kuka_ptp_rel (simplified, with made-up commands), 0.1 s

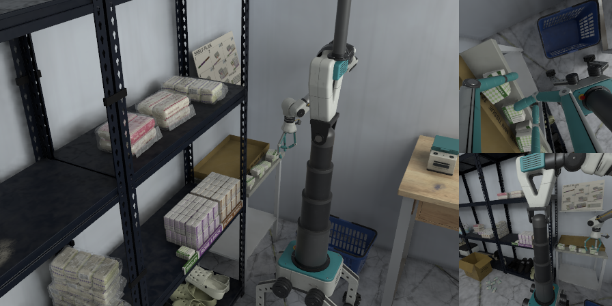R joints 17 70 -73 112 42 -53 -73, 301 -389 748, 0 0 -100, -62 79 0, 77, tips 0 -47 200, -31 -18 157, -45 26 200. Torso joints 534. Base. Camera -538 1919 2117, 40 -77 -49, -89 -46 0

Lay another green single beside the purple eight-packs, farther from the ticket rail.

PTP_REL {A1 1.55, A2 -1.29, A3 0.47, A4 -1.96, A5 1.68, A6 -1.04, A7 -1.88}
GRIP(76.9)
